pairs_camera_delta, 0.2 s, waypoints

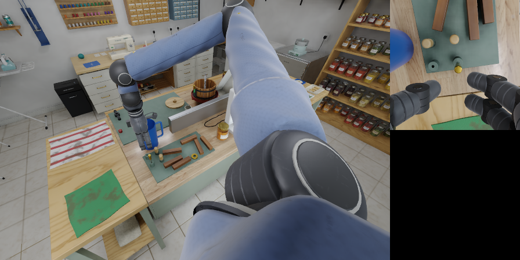R -249 59 820, 0 72 70, 39 64 -66, 31, tips 0 -29 177, 15 24 178, -15 24 178. Base. Head -53 43. Camera 811, 0 -73 -69

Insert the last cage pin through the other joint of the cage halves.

position x=+0 y=+36 z=+32 rotation rx=-0.3 ry=-0.3 rz=+0.3 grip=-11 thumb thumb_x=+0 thumb_y=+3 thumb_z=+0 index index_x=+0 index_y=-2 index_z=+0 middle middle_x=+0 middle_y=-1 middle_z=+0 | base forward=+0 left=+0 turn_left=+0.0
